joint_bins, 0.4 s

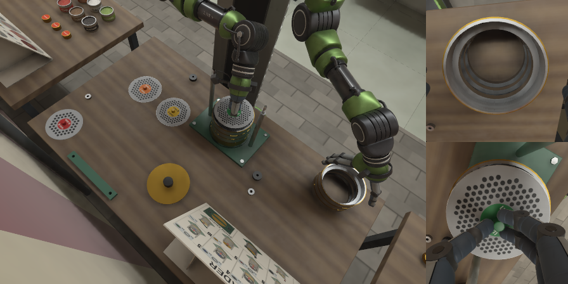R joints -63 -9 109 -32 -75 -125, 297 77 152, 0 0 -100, -99 -17 0, 4, tips 0 -12 145, 12 9 147, -12 9 147. L joints 36 -8 101 -17 -57 -152, 383 474 111, 0 -1 -100, 51 86 0, 126, tips 0 85 140, 12 -84 141, -12 -84 141. Torso joints 751. Base. Camera 788 147 851, -45 -12 -89, -35 93 6

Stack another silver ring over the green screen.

129 129 125 129 127 127 0 128 128 128 128 128 128 128 128 128 127 128 124 124 131 133 255 128 128 128 128 128 128 128 128 128 128 128 128 128
